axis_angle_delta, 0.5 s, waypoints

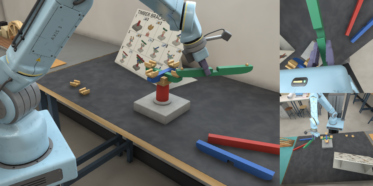R 613 -138 1016, 43 -17 -89, -36 -93 1, 17. Base. Camera 14 -752 1352, 45 77 -45, 86 -50 0

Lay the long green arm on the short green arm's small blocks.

position: -5.1 11.0 4.4; rotation: 0.02 0.00 -1.00 33.9; gripper: 1.0
base: 0.0 0.0 0.0
